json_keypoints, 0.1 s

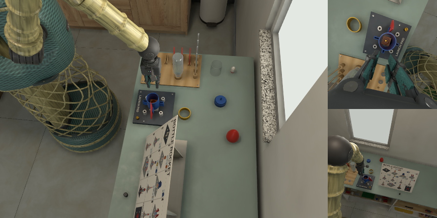R 578 -381 168, -1 0 -100, -96 27 1, 26. Base. Camera 577 -1101 1236, 2 47 -88, 99 -16 -6
{"arm": {"points": [578.9, -380.6, 287.6, 599.7, -387.2, 167.4, 555.5, -374.6, 167.8]}, "base": [0.0, 0.0, 0.000]}

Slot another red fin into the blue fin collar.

{"arm": {"points": [595.6, -331.0, 289.3, 616.8, -336.7, 169.1, 572.5, -324.2, 169.5]}}
